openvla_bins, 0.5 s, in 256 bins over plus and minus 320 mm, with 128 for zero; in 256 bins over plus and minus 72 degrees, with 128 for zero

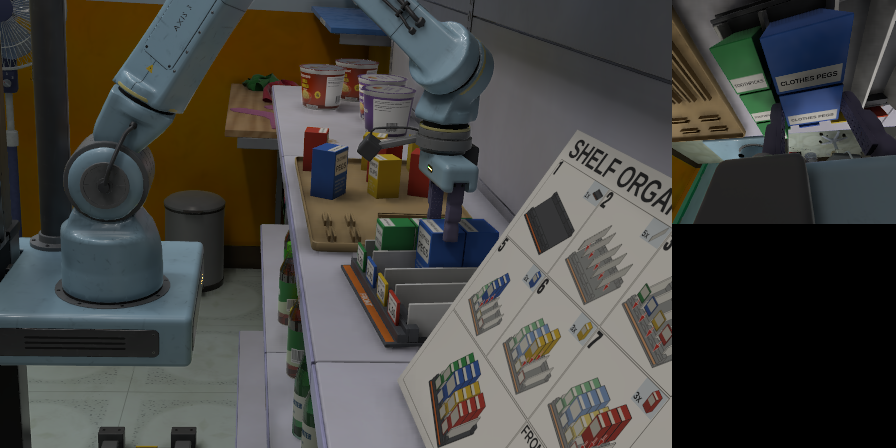R 127 -10 1075, -6 95 31, 20 32 -93, 54. Base. Camera 413, 6 -95 -31

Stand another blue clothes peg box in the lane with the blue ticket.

128 128 128 128 128 127 220 128 128 128
